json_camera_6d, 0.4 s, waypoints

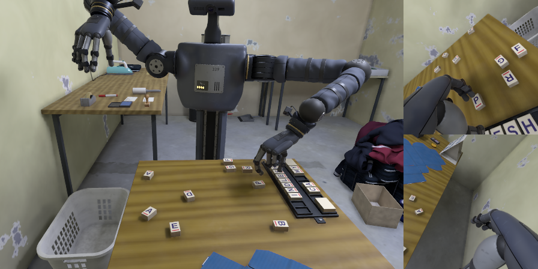R -287 -199 727, -3 93 38, -14 37 -92, 96, tips 15 -12 123, 21 106 124, 4 106 125, -13 107 122, -28 104 102. L 220 112 819, -2 94 34, 98 -5 20, 53, tips 15 -12 125, 24 -80 125, 7 -81 125, -10 -41 64, -22 -40 57. Base. Camera 465, 3 -93 -38
{"right": {"position": [-0.287, -0.199, 0.727], "rotation": [0.990, 0.080, -0.116, -0.137, 0.368, -0.920], "gripper": 0.096, "thumb": [0.015, -0.012, 0.123], "index": [0.021, 0.106, 0.124], "middle": [0.004, 0.106, 0.125], "ring": [-0.013, 0.107, 0.122], "little": [-0.028, 0.104, 0.102]}, "left": {"position": [0.220, 0.112, 0.819], "rotation": [-0.207, -0.332, 0.920, 0.978, -0.050, 0.202], "gripper": 0.053, "thumb": [0.015, -0.012, 0.125], "index": [0.024, -0.080, 0.125], "middle": [0.007, -0.081, 0.125], "ring": [-0.010, -0.041, 0.064], "little": [-0.022, -0.040, 0.057]}, "base": [0.000, 0.000, 0.000]}

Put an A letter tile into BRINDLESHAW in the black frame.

{"right": {"position": [-0.287, -0.199, 0.727], "rotation": [0.990, 0.080, -0.116, -0.138, 0.368, -0.919], "gripper": 0.096, "thumb": [0.015, -0.012, 0.123], "index": [0.021, 0.106, 0.124], "middle": [0.004, 0.106, 0.125], "ring": [-0.013, 0.107, 0.122], "little": [-0.028, 0.104, 0.102]}, "left": {"position": [0.061, 0.102, 0.827], "rotation": [-0.625, -0.288, 0.726, 0.780, -0.212, 0.588], "gripper": 0.054, "thumb": [0.015, -0.013, 0.125], "index": [0.024, -0.081, 0.125], "middle": [0.007, -0.080, 0.125], "ring": [-0.010, -0.040, 0.066], "little": [-0.021, -0.039, 0.059]}, "base": [0.000, 0.000, 0.000]}
